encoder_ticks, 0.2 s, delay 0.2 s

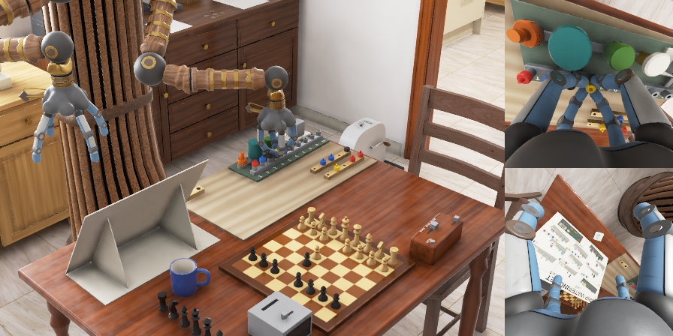R joints 95 78 -90 129 80 -97 -58, 449 -499 1089, 0 0 -100, 0 100 0, 195, tips 0 -110 179, 109 0 179, 0 109 179, -109 0 179. L joints -66 50 105 107 -50 -88 -77, 556 237 814, -2 5 -100, -86 51 4, 14, tips 0 19 176, 15 1 174, 0 -15 175, -19 -3 174. Torso joints 444. Base. Camera 2087 -1455 2042, -61 62 -49, 72 70 -1
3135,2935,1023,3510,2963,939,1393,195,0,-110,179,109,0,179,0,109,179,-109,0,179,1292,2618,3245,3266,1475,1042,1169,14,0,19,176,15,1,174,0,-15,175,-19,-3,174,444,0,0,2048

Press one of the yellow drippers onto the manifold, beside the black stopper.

3134,2936,1024,3510,2964,939,1393,195,0,-110,179,109,0,179,0,109,179,-109,0,179,1293,2618,3244,3267,1476,1039,1169,1,0,5,168,-4,0,163,0,6,162,0,0,163,443,0,0,2048
